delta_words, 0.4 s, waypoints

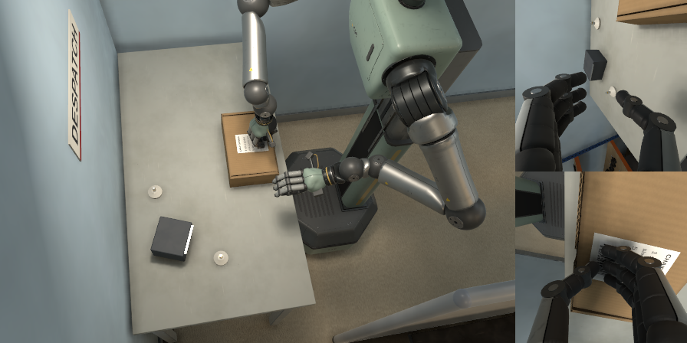R 115 1426 787, 5 100 3, -91 6 -41, 3, tips 0 -11 144, 23 10 146, 0 10 146, -23 10 147. L 168 1334 550, -88 45 -13, 45 89 7, 39, tips 0 29 145, 23 -28 147, 0 -28 147, -23 -28 147. Base. Camera 2304, 6 91 42, 100 -7 0

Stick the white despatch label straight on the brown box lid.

R left 20 up 60 away 10 tipnear 6 cw 3 open 23t500487500i500513500m500513500r500513499 L right 1 up 1 away 1 tipaway 0 close 1t500500500i500500500m500500500r500500500 B500500500
